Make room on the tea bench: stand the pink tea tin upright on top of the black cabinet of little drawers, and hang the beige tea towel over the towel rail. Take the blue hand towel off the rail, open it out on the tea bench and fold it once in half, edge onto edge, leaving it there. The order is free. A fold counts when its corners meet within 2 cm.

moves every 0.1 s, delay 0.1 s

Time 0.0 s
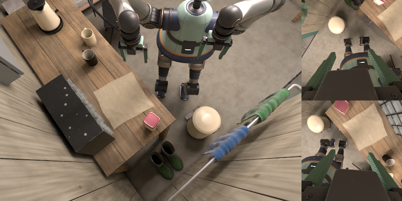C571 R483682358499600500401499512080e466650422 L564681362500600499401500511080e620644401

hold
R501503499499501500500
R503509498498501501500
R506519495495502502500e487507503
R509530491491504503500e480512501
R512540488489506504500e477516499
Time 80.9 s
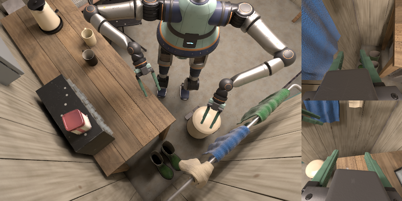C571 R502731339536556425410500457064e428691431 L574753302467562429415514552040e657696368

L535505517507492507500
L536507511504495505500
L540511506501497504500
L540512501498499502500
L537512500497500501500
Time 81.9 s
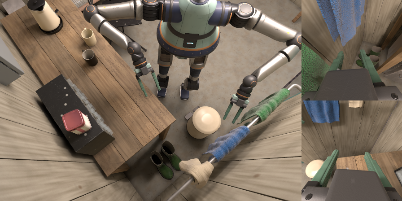C571 R502731339536556425410500457064e428691431 L606761307467562429410500543040e679700392

L500500500
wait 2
L500501497
L500502493
L500503488
L500505483
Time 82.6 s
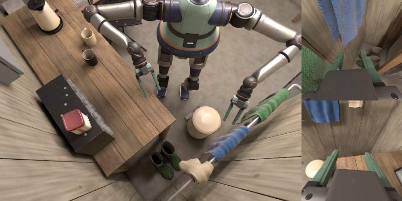C571 R502731339536556425410500457064e428691431 L606762305467562429410500543040e679700391

L500507479
L499508477
L495508478
L492508481
L489508483
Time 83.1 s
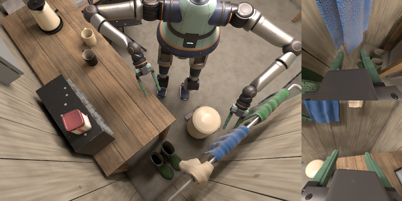C571 R502731339536556425410500457064e428691431 L605765294467562429410500543040e673701384

R500500500500500500496 L488507485
R498501501500502500500 L489506488
R495501503500504500500 L491505492500500500460
R491502506500508500500 L495503496
R489504507500511500500 L498501498
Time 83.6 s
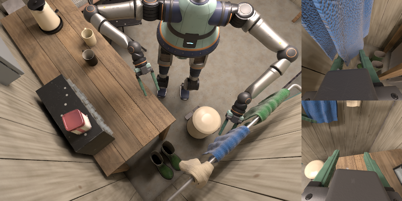C571 R501732339533556424408500461060e428691432 L599769287467562429410500543032e667704377

R493506505500511500500 L499500499
R501508501500508500500
R516511494499502500500
R530514487498495499500e509497463
R541517481498490499500e513496455
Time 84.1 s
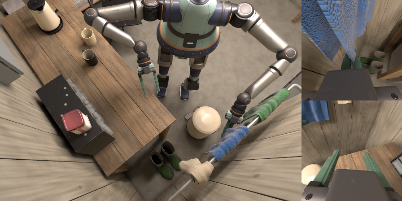C571 R503736339524555420404500472060e428692428 L599769287467562429410500543003e666704376

R547518479498487499500
R548518479498486499500
R545517480498486499500 Le499497499
R537513483498489499500 L497498503
R528510488498492499500e514514481 L493495508
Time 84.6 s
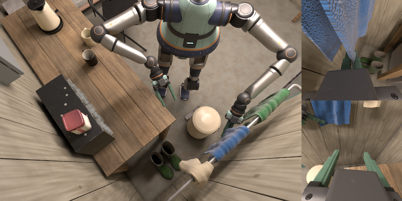C571 R527746328543551426413500450060e438693403 L599769287467562429410501543003e666703376

R517506493499495500500e506515491 L488492515
R508502497500497500500e502509497 L482487521
R502500499e500504500 L476482526
Re499502501 L472479529500501500500
L470475527500502500500
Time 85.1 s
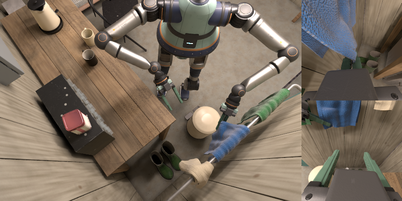C571 R534748325548550428417500444060e442699398 L590762298467562429410501543003e667703377

L468471525500503501500
L468471524500504501500
R500500500 L467470523500504500500e489485489
Re499499500 L467469522500504500500e486482487
L466469522500505500500
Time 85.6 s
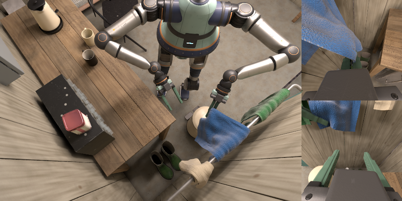C571 R534748325548550428417500444060e442699398 L573746312462561431412500548003e664698374

L467470522501505500500
L469471521500504500500
L476477517500504500500
L482483513
L490491506
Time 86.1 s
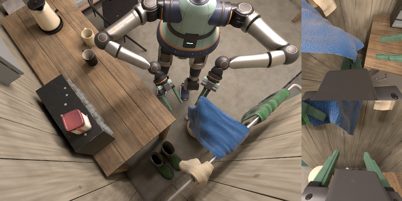C571 R533748325548550428417500444060e442699398 L557732323458562434416500554003e655689367

L495496503
L499499501500501500500
hold
hold
hold
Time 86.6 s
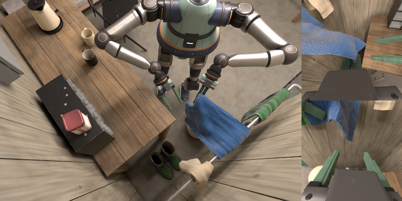C571 R534748325548550428417500444060e442699398 L555730324457562434416500555003e653687366

hold
hold
hold
hold
hold
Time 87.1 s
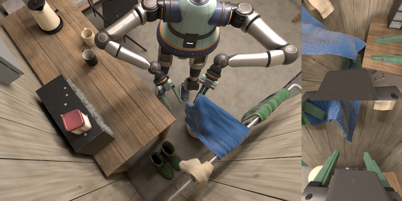C571 R534748325548550428417500444060e442699398 L556730324457562434416500555003e653688366

hold
hold
hold
hold
hold
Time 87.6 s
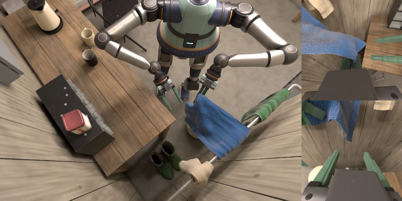C571 R534748325548550428417500444060e442699398 L556730324457562434416500555003e653688366

hold
hold
hold
hold
hold
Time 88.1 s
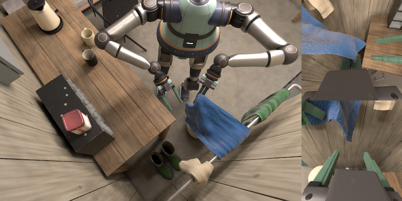C571 R534748325548550428417500444060e442699398 L556730324457562434416500555003e653688366

hold
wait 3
R502501497500500500490
R506502494
R511503489
R515505484
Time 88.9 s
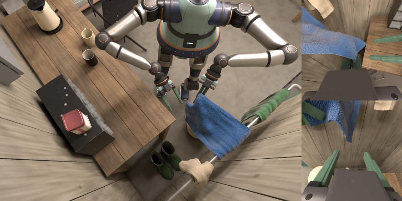C571 R535748324548550428417500444060e443699396 L556730324457562434416500555003e653688366

R518507480
R519507479
R518507480
R516509481
R514509483
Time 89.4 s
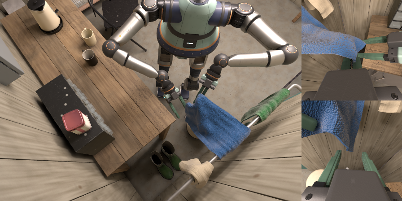C571 R544752314548550428417500444050e453702386 L556730324457562434416500555003e653688366

R512508485
R509507487
R506505491500500500460
R504502495500500500460
R502501498500500500460
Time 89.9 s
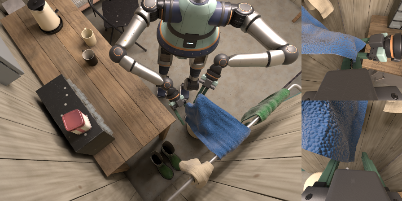C571 R550756306548550428417500444045e461704381 L556730324457562434416500555003e653688366

R500500499500500500464
hold
hold
hold
R500500500
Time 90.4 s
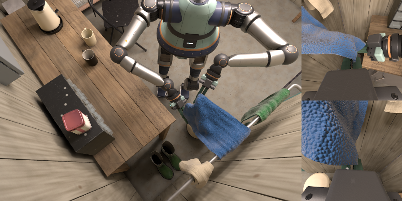C571 R550756305548551429417500444003e461704381 L556730324457562434416500555003e653688366

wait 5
R499496500500501500500
R497490501500503500500
R493479502501506501500
R491470502502508501500
R489463502502510501500e499470500 Le500500500
